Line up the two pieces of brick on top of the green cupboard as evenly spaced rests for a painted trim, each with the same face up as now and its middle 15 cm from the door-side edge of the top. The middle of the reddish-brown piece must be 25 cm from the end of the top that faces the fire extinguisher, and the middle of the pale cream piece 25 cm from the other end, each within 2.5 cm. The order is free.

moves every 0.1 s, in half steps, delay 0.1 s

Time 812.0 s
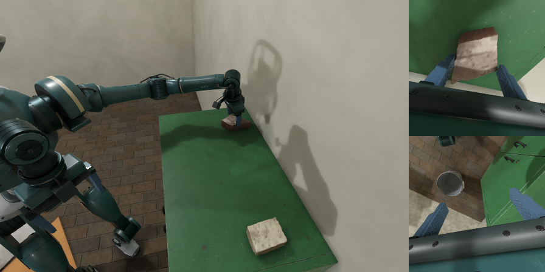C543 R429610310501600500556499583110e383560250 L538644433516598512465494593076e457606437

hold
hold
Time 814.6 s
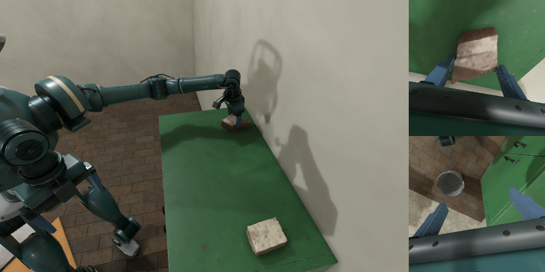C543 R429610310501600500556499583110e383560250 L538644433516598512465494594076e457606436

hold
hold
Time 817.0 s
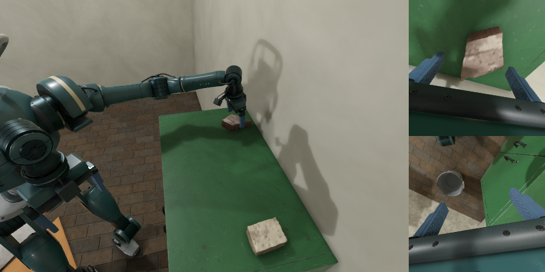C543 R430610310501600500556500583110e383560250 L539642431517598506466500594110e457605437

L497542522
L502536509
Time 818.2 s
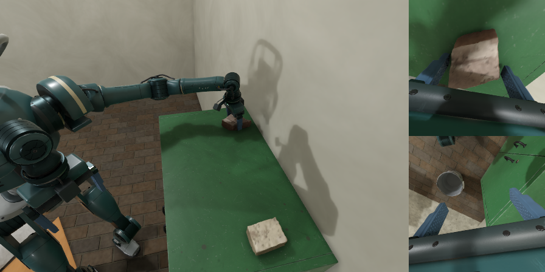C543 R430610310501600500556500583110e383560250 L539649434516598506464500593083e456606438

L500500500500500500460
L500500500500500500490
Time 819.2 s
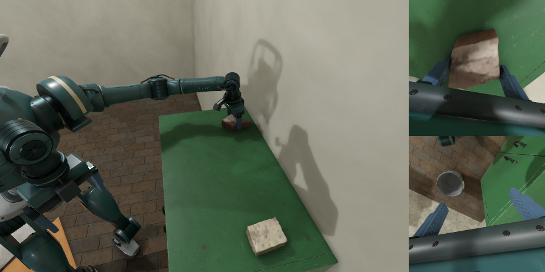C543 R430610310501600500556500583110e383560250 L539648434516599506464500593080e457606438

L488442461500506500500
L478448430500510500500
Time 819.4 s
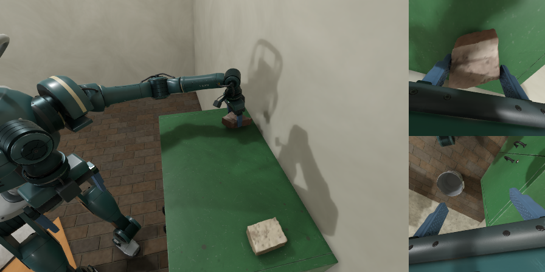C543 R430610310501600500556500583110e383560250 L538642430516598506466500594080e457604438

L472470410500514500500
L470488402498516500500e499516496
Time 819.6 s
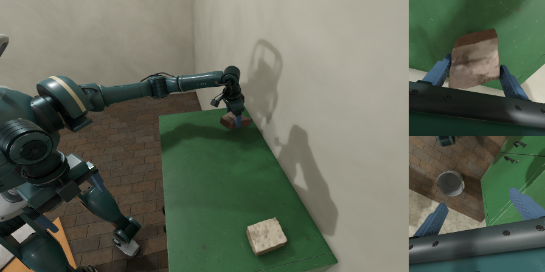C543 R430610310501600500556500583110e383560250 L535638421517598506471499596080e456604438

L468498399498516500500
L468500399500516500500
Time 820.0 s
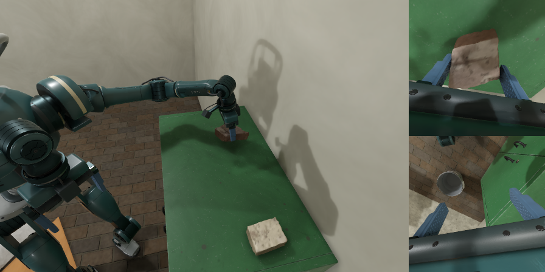C543 R430610310501600500556500583110e383560250 L528638399517598504484499599080e458608435

L470498398498518500500
L468498399500518500500
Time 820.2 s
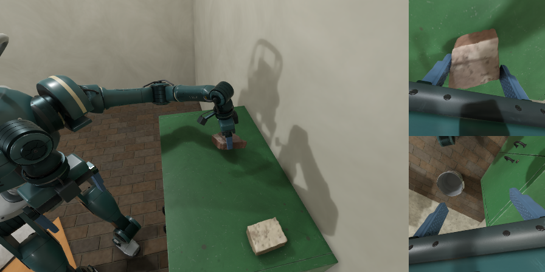C543 R430610310501600500556500583110e383560250 L524638388517598502490500600080e460610431

L468498401500518500500e520504461
L468498401498518500500e520494465
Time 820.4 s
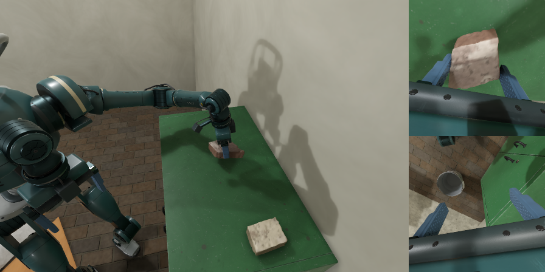C543 R430610310501600500556500583110e383560250 L521638377517598501497499600080e462611427

L470496402498518500500e521494457
L468496399500516500500e522490452
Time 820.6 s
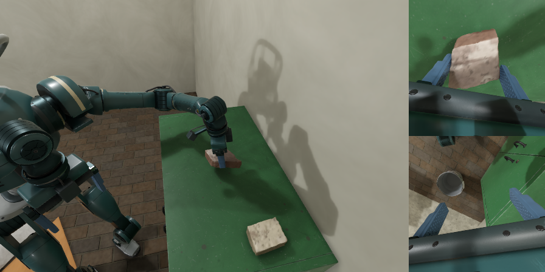C543 R430610310501600500556500583110e383560250 L517638366517598499504500600080e464610422

L468500401500514500500e521492447
L471502406498514500500e519490447
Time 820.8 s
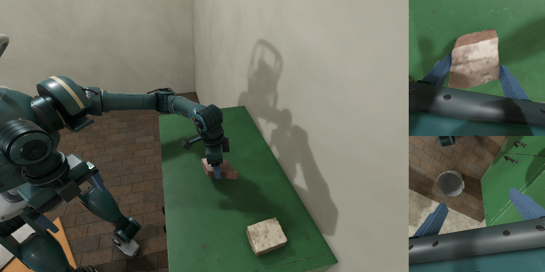C543 R430610310501600500556500583110e383560250 L514638355517598499509499600080e467609416

L475510425498510500500e512494462
L482514447500506500500e508496471
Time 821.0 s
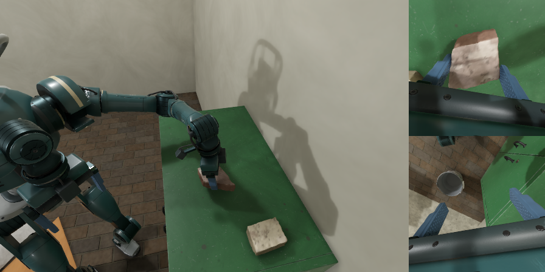C543 R430610310501600500556500583110e383560250 L511639346517598498514500599080e468608411

L490510471500504500500
hold
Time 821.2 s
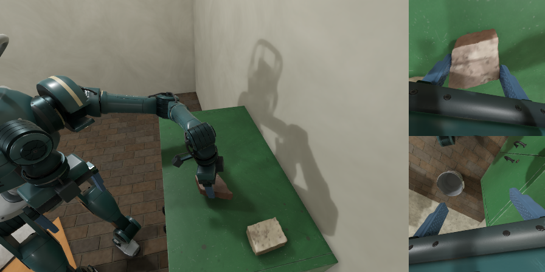C543 R430610310501600500556500583110e383560250 L510641343517598498515499599080e469608409

hold
hold
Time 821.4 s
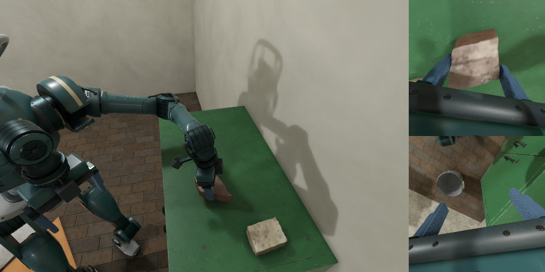C543 R430610310501600500556500583110e383560250 L509641343517598498515500599080e469609409

hold
L498514502
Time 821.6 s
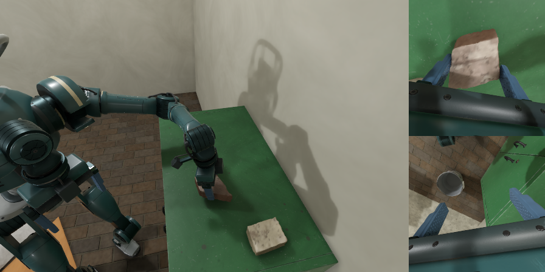C543 R430610310501600500556500583110e383560250 L509641343517598498515500599080e469609409

L498528502
L496532501
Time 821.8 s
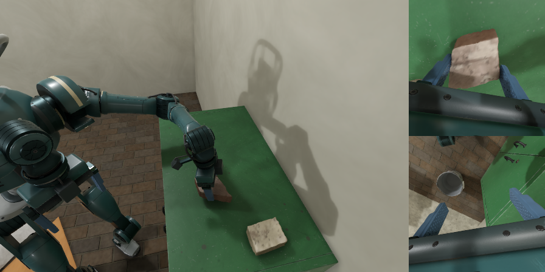C543 R430610310501600500556500583110e383560250 L509644343517598498515500599080e468610410

L496526499
L496518499
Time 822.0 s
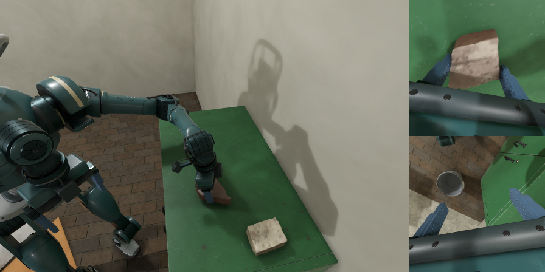C543 R430610310501600500556500583110e383560250 L509648343517598498515500599080e468611410

L498516500500500500530
hold
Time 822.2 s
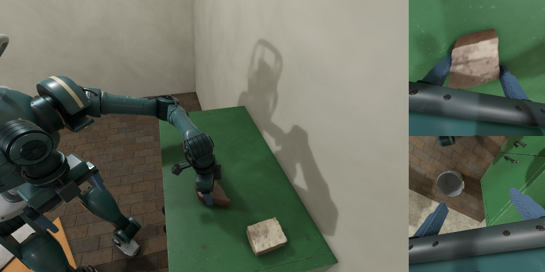C543 R430610310501600500556500583110e383560250 L509649343517598497515500599083e468612410

L498504500
hold
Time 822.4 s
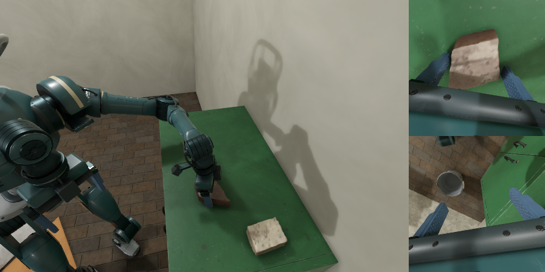C543 R430610310501600500556500583110e383560250 L509650343517598498515500599101e468612410

hold
hold
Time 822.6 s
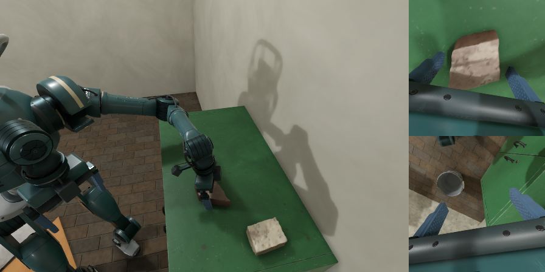C543 R430610310501600500556500583110e383560250 L509650343517598498515500599110e468612410

hold
hold
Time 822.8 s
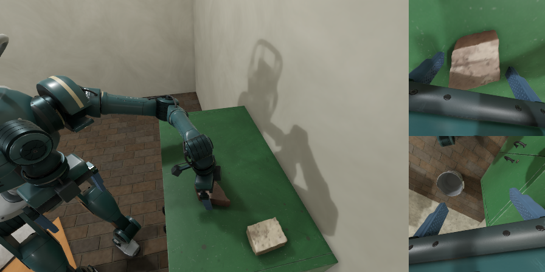C543 R430610310501600500556500583110e383560250 L509650343517598498515500599110e468612410

L496470501
L492440498498498500500
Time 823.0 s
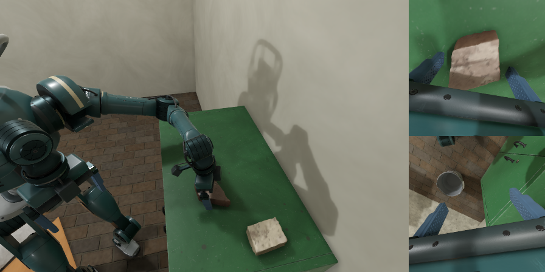C543 R430610310501600500556500583110e383560250 L508647343517598498515500599110e468611410

L496426479498492491500
L505432458497486483500
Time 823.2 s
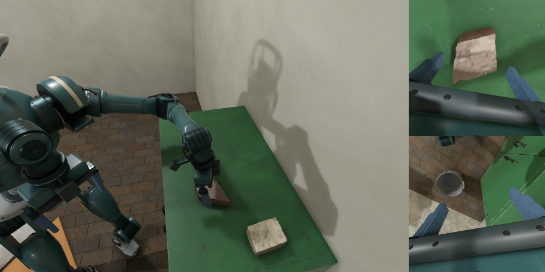C543 R430610310501600500556500583110e383560250 L508639341520598497513500599110e469608409

L515454440499482477500e515468448
L523478431499478473500
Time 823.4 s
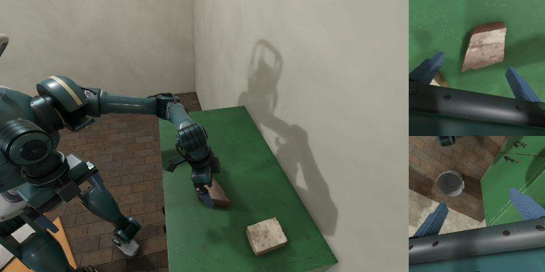C543 R430610310501600500556500583110e383560250 L509634335528596498506500600110e471605403

L525490432500478471500
L524496434500478471500
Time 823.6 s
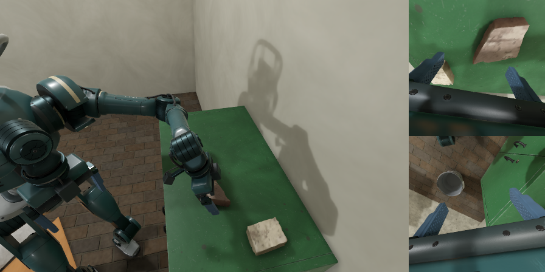C543 R430610310501600500556500583110e383560250 L512633327538593501497500600110e471604396

L526496436502478472500
L524496435504478472500
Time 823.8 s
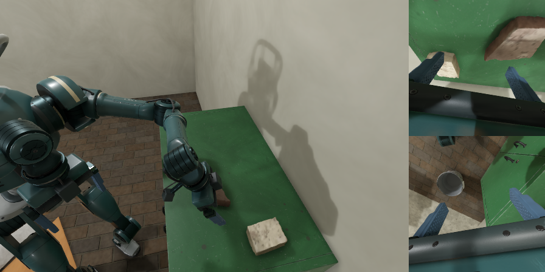C543 R430610310501600500556500583110e383560250 L514632320547588505488500599110e471603388

L525496432504478472500e492476412
L525496430506478473500e484466409
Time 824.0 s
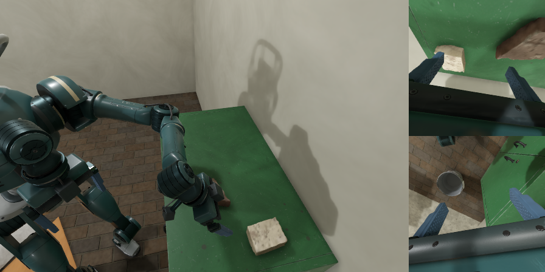C543 R430610310501600500556500583110e383560250 L517632312554583512480500598110e470601378

L525492432505482475500e478464410
L521494439504486480500
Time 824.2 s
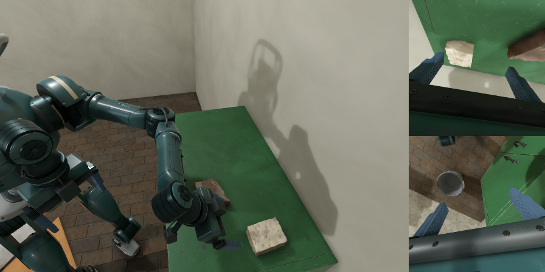C543 R430610310501600500556500583110e383560250 L519632305561577518472500596110e468597368

L514496464502492490500
hold
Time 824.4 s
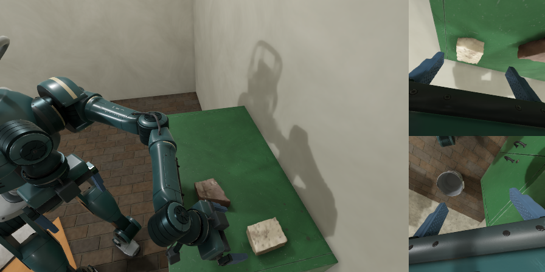C543 R430610310501600500556500583110e383560250 L521631300563575521468500595110e465596361

hold
hold
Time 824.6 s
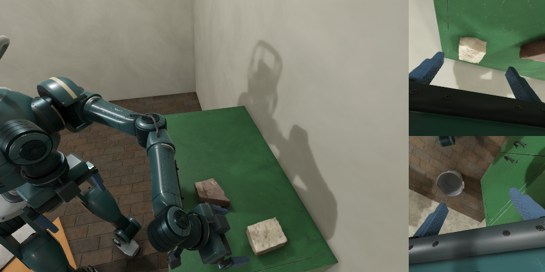C543 R430610310501600500556500583110e383560250 L521631300563575521468500595110e465596361

hold
hold
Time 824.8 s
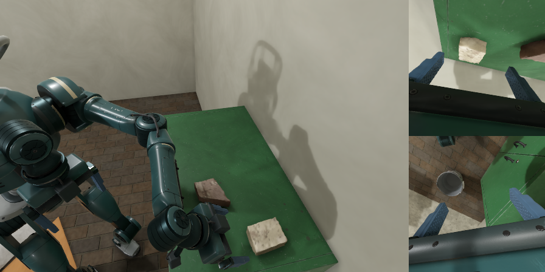C543 R430610310501600500556500583110e383560250 L521631300563575521469500595110e465596361

L525514505500502498500
L554530513501504494500
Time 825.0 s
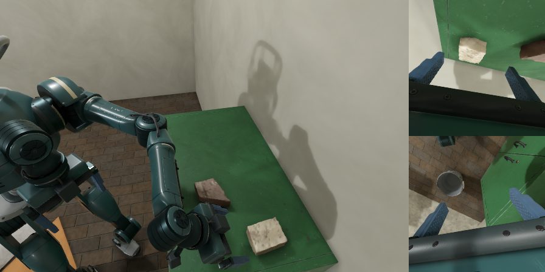C543 R430610310501600500556500583110e383560250 L523632300564574520469500595110e465596361

L572540517504506493500
L576544518504506493500
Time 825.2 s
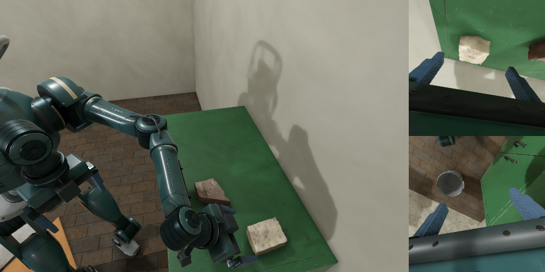C543 R430610310501600500556500583110e383560250 L531637302566572520471500596110e465598360

L568546516502506492500
L558546516
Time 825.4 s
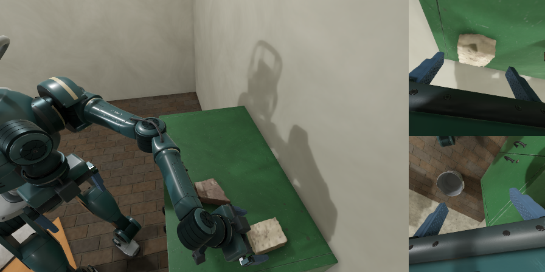C543 R430610310501600500556500583110e383560250 L539642304568570519473500596110e464600359

L545538511500502498500
L529526506
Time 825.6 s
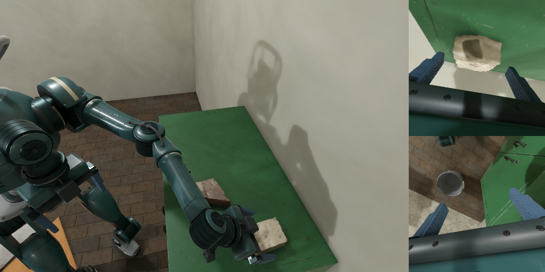C543 R430610310501600500556500583110e383560250 L544647306569570519473500596110e462602356

L514514503
hold
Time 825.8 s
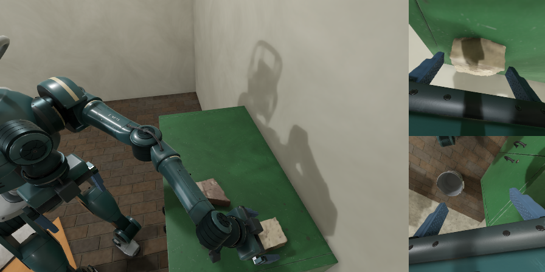C543 R430610310501600500556500583110e383560250 L546648306569570519473500596110e461603354

hold
L500500500500500500480
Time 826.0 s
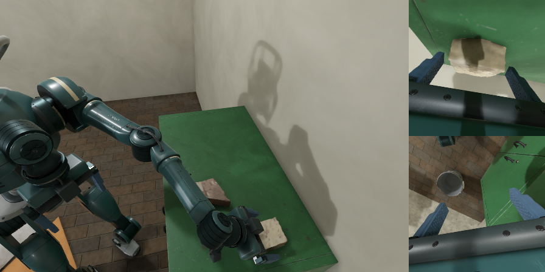C543 R430610310501600500556500583110e383560250 L546649306569570519473500596110e461603354

hold
hold
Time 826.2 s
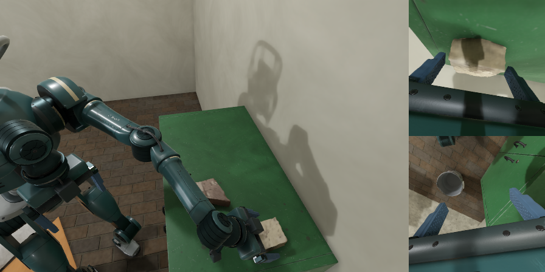C543 R430610310501600500556500583110e383560250 L546649306569570519473500596097e461603354

hold
L500500500500502500460
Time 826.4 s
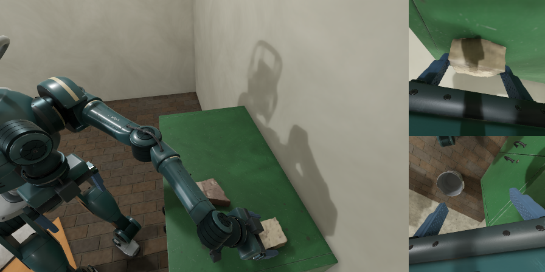C543 R430610310501600500556500583110e383560250 L546649306569570519473500596090e461603354

L500500500500500500460
L500500500500500500460
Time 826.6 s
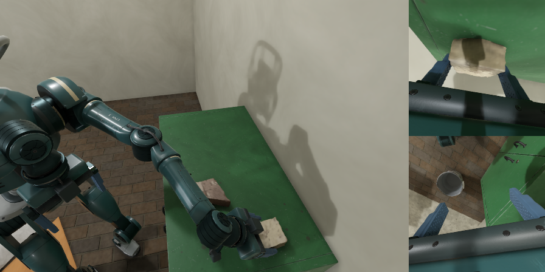C543 R430610310501600500556500583110e383560250 L546649306569570519474500597072e462603355

L500500500500500500460
L500500500500500500490
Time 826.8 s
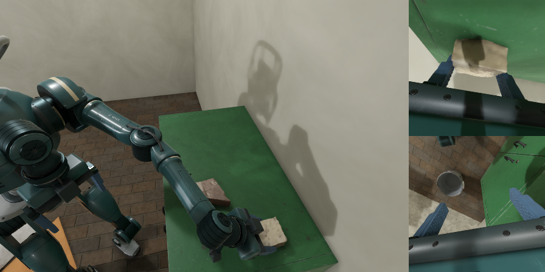C543 R430610310501600500556500583110e383560250 L546649306569570519474500597070e462603355

L500500500500500500490
L500500500500500500490
